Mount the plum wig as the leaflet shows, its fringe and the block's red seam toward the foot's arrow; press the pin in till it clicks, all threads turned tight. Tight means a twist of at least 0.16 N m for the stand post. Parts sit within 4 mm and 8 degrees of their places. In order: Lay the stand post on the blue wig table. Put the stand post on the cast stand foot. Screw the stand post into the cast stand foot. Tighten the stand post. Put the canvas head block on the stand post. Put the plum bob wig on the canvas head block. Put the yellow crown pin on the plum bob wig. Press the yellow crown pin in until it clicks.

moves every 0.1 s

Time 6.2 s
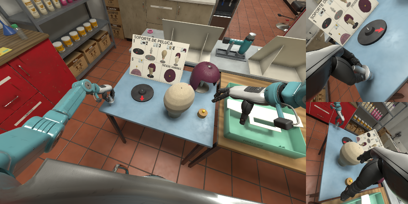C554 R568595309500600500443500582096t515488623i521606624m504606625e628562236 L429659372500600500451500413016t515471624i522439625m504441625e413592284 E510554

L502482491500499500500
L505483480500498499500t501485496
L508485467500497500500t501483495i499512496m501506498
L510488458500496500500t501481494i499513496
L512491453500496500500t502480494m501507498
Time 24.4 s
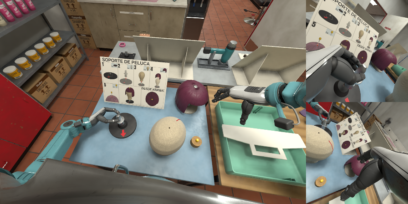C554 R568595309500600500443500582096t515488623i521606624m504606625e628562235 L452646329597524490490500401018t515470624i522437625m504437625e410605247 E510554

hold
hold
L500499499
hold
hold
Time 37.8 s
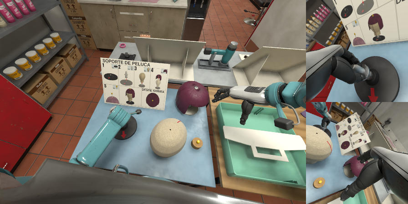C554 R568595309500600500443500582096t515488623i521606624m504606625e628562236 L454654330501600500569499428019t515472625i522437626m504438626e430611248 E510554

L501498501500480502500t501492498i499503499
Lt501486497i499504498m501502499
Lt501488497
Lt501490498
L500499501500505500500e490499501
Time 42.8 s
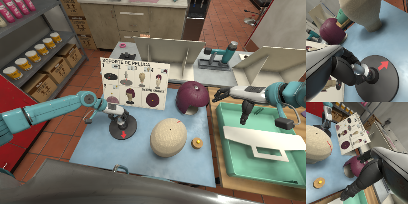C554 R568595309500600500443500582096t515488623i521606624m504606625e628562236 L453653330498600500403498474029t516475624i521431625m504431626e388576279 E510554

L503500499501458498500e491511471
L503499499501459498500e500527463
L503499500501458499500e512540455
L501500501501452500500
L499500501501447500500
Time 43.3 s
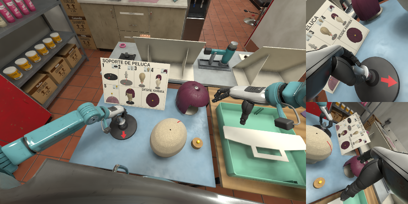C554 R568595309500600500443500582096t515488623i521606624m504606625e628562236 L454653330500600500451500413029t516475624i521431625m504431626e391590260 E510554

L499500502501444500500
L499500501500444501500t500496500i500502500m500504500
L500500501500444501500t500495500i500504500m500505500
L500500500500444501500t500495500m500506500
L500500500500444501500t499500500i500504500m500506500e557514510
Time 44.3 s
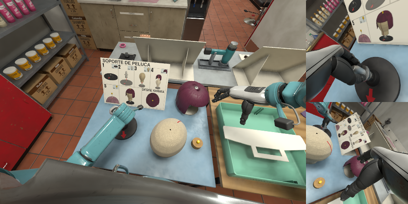C554 R568595309500600500443500582096t515488623i521606624m504606625e628562236 L454653331500600501576500435020t515474625i521439626m504439626e430610254 E510554

Lt501491498i499507498m500506498
Lt501487497i499509497m500506498
L501500499499514500500t501486496i499510496m500506498
L501500499499535500500t501487497
L501500499500550500500t500490497i500509497m500505498e441485494
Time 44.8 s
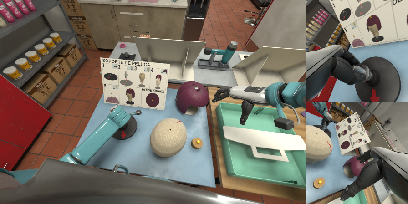C554 R568595309500600500443500582096t515488623i521606624m504606625e628562236 L454653331500600500552501415016t516471624i521440626m504440626e423609252 E510554

L501500498500555500500t500489497
L501501498499555500500t500488497
L500501498499555500500i499510497m501505498
L500501498499556500500t499488497
L500501497499556499500
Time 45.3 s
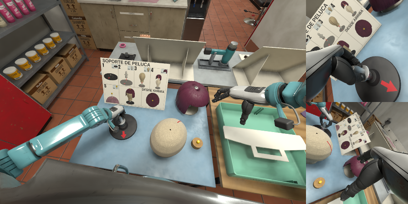C554 R568595309500600500443500582096t515488623i521606624m504606625e628562236 L454653330499600501456500410016t515471624i522440626m504440626e393593258 E510554

L499501497499551499500
L498501498499543499500
L497501499499539500500e494470533
L497501499499538501500
L497501500499538501500
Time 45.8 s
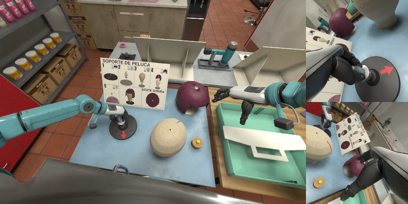C554 R568595309500600500443500582096t515488623i521606624m504606625e628562236 L454653330499600501406500465016t515471624i522440626m504440626e386576275 E510554

L497501500499540500500
L497501500499545500500
L497501500500551500500
L498501501500555501500
L498501501499556501500
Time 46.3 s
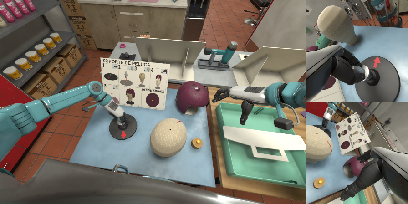C554 R568595309500600500443500582096t515488623i521606624m504606625e628562236 L454653330501600501413500549016t515471624i522440626m504439626e398578287 E510554

L498501501499556501500
L498501501500555501500
L499501501500555502500e541492527
L499501502500556502500
L499500502500556502500
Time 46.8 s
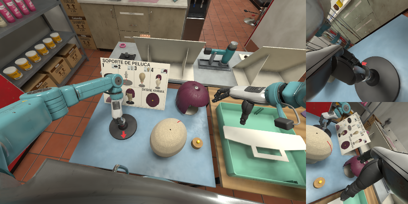C554 R568595309500600500443500582096t515488623i521606624m504606625e628562236 L453653330501600500493500600016t515471624i522440626m504440626e419576301 E510554

L500500502500553501500t500491497i499507497
L500500502500536501500t500496499i500503499m500502499e516494507
L500500502500516501500t500501500i500499500m500499500
Li500499500
L500500501t500502500i500498500m500498500
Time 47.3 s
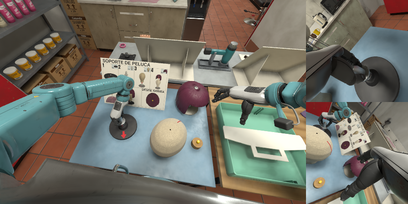C554 R568595309500600500443500582096t515488623i521606624m504606625e628562236 L453654330500600500535500594019t515473624i522438626m504438626e426574304 E510554

Lt500502500i500498500m500498500
Lt500505500i500494500m500494500
Lt500504500i499492499m500492499
Lt500501500i499494499m500494499
Li499498500m500498500
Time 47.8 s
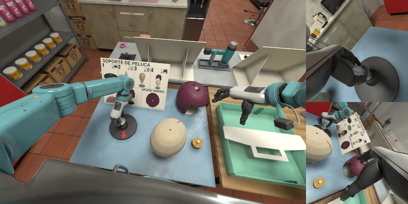C554 R568595309500600500443500582096t515488623i521606624m504606625e628562236 L453654330500600500535500594031t515477624i521431625m504430625e426574304 E510554

L500500500500490500500
L500500499500469500500
L499501499500453500500
L499501499501446499500
L500500499501445499500e462504483
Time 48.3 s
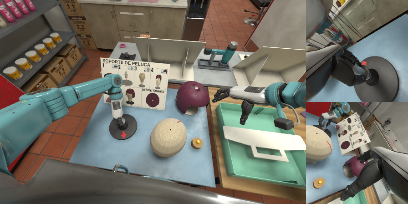C554 R568595309500600500443500582096t515488623i521606624m504606625e628562236 L453654330499600501468499595030t515476624i521431626m504431626e419576301 E510554

L500500499500445499500
L501500499500446499500
L501500499500446499500
L500500500501445499500e457497469
L500500500501445499500
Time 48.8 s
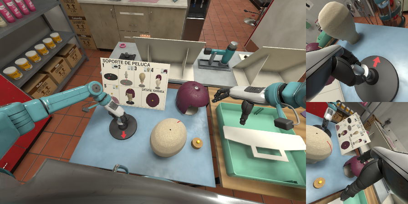C554 R568595309500600500443500582096t515488623i521606624m504606625e628562236 L453654330498600500403498525030t515476624i521431626m504431626e397577287 E510554

L501500499501448499500
L501500499501453499500
L502499499501458499500e482497479
L503499498501460498500e489509474
L504499499501460498500e498525465
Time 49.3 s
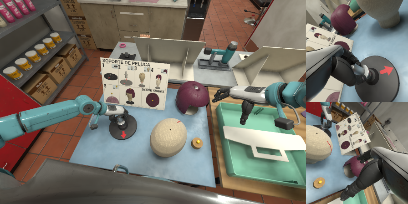C554 R568595309500600500443500582096t515488623i521606624m504606625e628562236 L454654329499600500415499448030t515476624i521431626m504431626e386576274 E510554

L503500500501459499500e509538458
L501500500500454500500e521545455
L499500501500448500500
L499500502501444500500
L499500501501444501500t500497500i500504500m500504500
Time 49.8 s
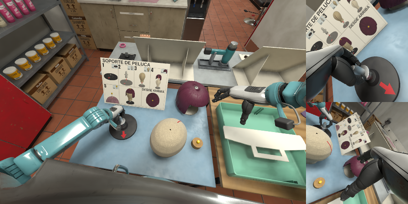C554 R568595309500600500443500582096t515488623i521606624m504606625e628562236 L454653330501600500487500401029t515476624i521431626m504431626e398597253 E510554

L500500500501444501500t500495500i500507500m500506500
L500500500500444501500t500495500e568528491
L501501500500445501500t500495500i500507500m500506500e565518503
L502500500500449501500t500501500i500502500m500506500e549508519
L502500500500467501500m500506500
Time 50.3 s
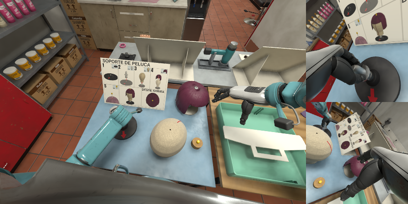C554 R568595309500600500443500582096t515488623i521606624m504606625e628562236 L453653330500600501572501431019t514473625i521438626m504439626e428610251 E510554

L502500500500487501500i500501499m500506500e509500510
Lt501493499i500506499m500501499
Lt501489498i500509498m500503498
Lt501488497i500509497m501503497
L501500500499512500500t501488497i499510497m501505497
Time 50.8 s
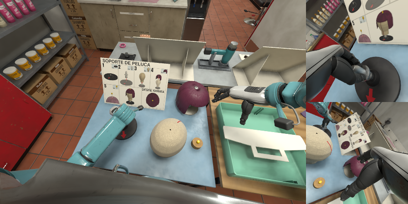C554 R568595309500600500443500582096t515488623i521606624m504606625e628562236 L454654330499600501575501434017t515471624i522439626m504440626e430610253 E510554

L501501499499533500500t501488496i499510496
L501500499500549500500t501490497i499509497m500505498e443486494
L501500498500554500500t500492498i499508497m500504498
L501500498499555500500t500490498i499509497
L501501498499555500500t500489497
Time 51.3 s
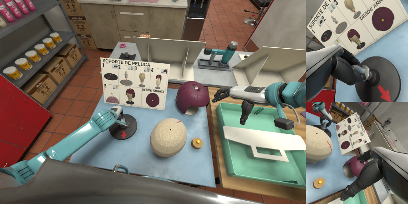C554 R568595309500600500443500582096t515488623i521606624m504606625e628562236 L454654330499600501497501400017t515471624i521439626m504440625e405602252 E510554

L501501498499556500500t500488497i500511497m500505498
L501501497499556499500
L500501498498551499500
L499500498499544499500
L498500499499539500500e492469534
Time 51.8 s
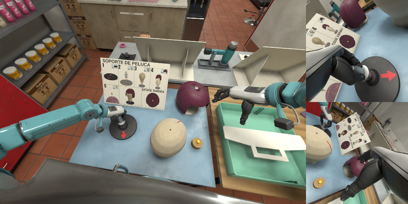C554 R568595309500600500443500582096t515488623i521606624m504606625e628562236 L454654330500600501420500440016t514471624i522440626m503440626e386581268 E510554

L497501499499537500500
L497501500499538500500
L498501500499540500500
L498501500500545501500
L498501500500551501500
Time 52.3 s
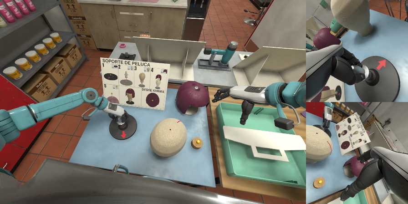C554 R568595309500600500443500582096t515488623i521606624m504606625e628562236 L454654330500600501401500510016t515471624i522440626m503440625e391577281 E510554

L498501500499554501500
L498501501499555501500
L499501501499555501500
L499500501499555501500
L499500501500555502500e543492527
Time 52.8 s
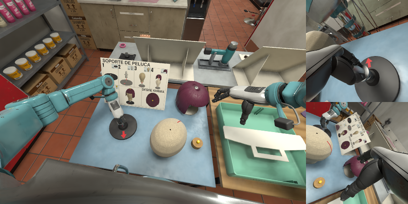C554 R568595309500600500443500582096t515488623i521606624m504606625e628562236 L454654330501600500453500588016t515471624i522440626m503440625e411578296 E510554

L499500501500556502500
L500500501500556502500
L500500502500554501500t500490498i499509497m501503499e526494513
L500500501500537501500t500496499i499504499m500501500
L500500501500517501500t499500500i500499500m500499500
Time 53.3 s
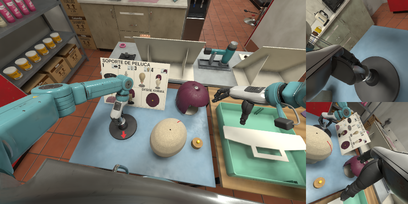C554 R568595309500600500443500582096t515488623i521606624m504606625e628562236 L453654330500600500533500594017t516472624i522440626m503440626e425575304 E510554

Lt500501500m500499500
Lt500502500i500498500m500498500
Lt500502500i500498500m500498500
Lt500504500i500495500m500495500
Lt500504500i500492499m500492499
Lt500502500i499494499m501494499
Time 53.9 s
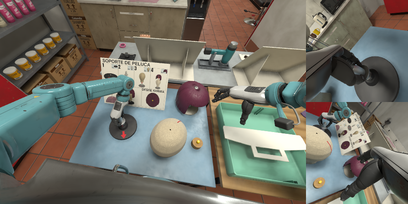C554 R568595309500600500443500582096t515488623i521606624m504606625e628562236 L453654330500600500535500594027t515476624i522434626m503434626e426574304 E510554

Lt500499500m501497500
L500500500500486500500t500499500i499500500
L500500499500465500500
L499501499500450500500
L500501499501446499500
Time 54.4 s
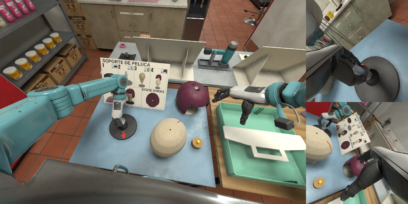C554 R568595309500600500443500582096t515488623i521606624m504606625e628562236 L453654330499600500493500600030t515476624i521431626m504431626e422576302 E510554

L500500499501446499500e462503483
L500500499500445499500
L500500500500445499500
L500500500500445499500
L501499500501445499500e457497468
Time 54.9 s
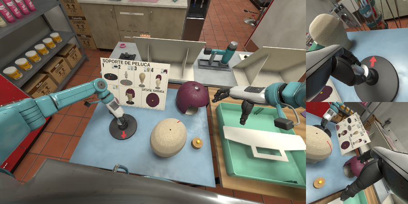C554 R568595309500600500443500582096t515488623i521606624m504606625e628562236 L453654330499600500413499549030t515476624i521431626m504431626e401578290 E510554

L501499499501445499500
L501500499501449499500
L501500499501455499500
L502500499501459499500e484499478
L503499499501460498500e491512472
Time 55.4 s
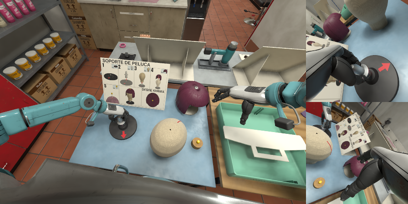C554 R568595309500600500443500582096t515488623i521606624m504606625e628562236 L453654330498600500407499464030t515476624i521431626m504431626e386575277 E510554

L504499499501460498500e500527463
L503500499501458499500e512539456
L501500500500452500500
L499500501500447500500
L499500502501445501500
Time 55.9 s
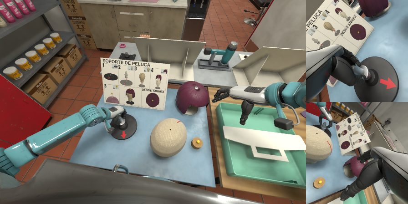C554 R568595309500600500443500582096t515488623i521606624m504606625e628562236 L455654330501600500461500408030t515476624i521431626m504431626e394594257 E510554

L499500502501444501500t500496500i500504500m500504500
L500500501501444501500t500495500i500506500m500505500
L500500500500444501500t500495500m500506500
L501500499500445501500t499500500i500506500m500506500e565518505
L502500500500452500500t500501500i500506500m500506500e544508519
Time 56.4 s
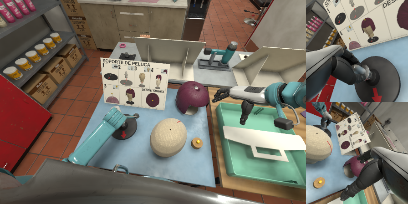C554 R568595309500600500443500582096t515488623i521606624m504606625e628562236 L453654330501600500557500418021t515472625i521436626m504437626e426610249 E510554

L502500500500471501500i500501500m500506500
Lt501497499i500503499m500501499
Lt501491498i500504498m500502498
Lt501487497i500508497m500503497
Li499509497m500505498
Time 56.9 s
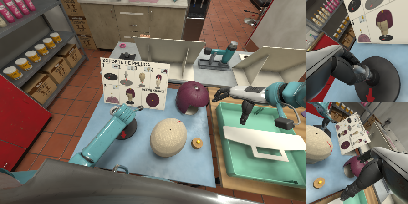C554 R568595309500600500443500582096t515488623i521606624m504606625e628562236 L454654330500600501576501435017t515471624i522438626m504439625e432610253 E510554

L501500500500516500500e480497498
L501500500500537500500i499509497
L501500499500551500500
L501500499499555500500e436476501
L501500499499555500500
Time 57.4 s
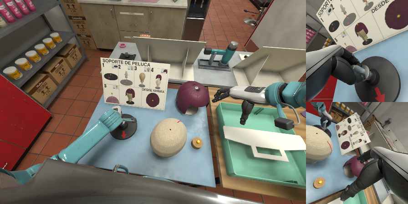C554 R568595309500600500443500582096t515488623i521606624m504606625e628562236 L454654330499600501522501402017t516471624i521439625m504439625e410605251 E510554

L501500498499555500500
L501500498499555499500
L501501498499555499500
L499501498499550499500
L498500499499542499500
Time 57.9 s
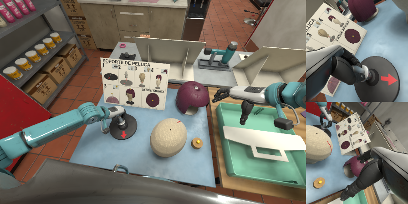C554 R568595309500600500443500582096t515488623i521606624m504606625e628562236 L455654330499600501432500427016t515471624i521439625m504439625e387584266 E510554

L498500499499538500500e494472533
L498501500499538500500
L498501500499538500500
L498500500499540500500
L498501500500546500500
